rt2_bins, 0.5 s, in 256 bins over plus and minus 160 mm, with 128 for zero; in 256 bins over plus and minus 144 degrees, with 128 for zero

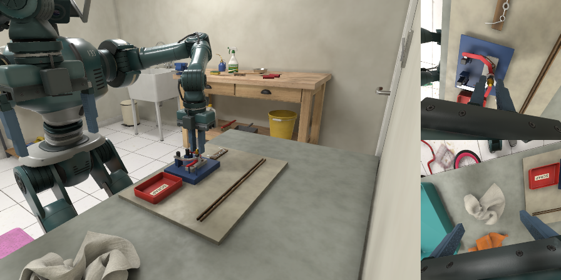R 476 -250 266, 0 0 -100, 0 100 0, 110. L 473 134 96, 0 0 -100, 100 2 0, 20. Base. Camera 922 -445 413, -53 77 -37, 83 56 -3

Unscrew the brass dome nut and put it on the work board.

0 128 128 128 128 128 128 0 127 127 126 128 128 87 208 128 128 128
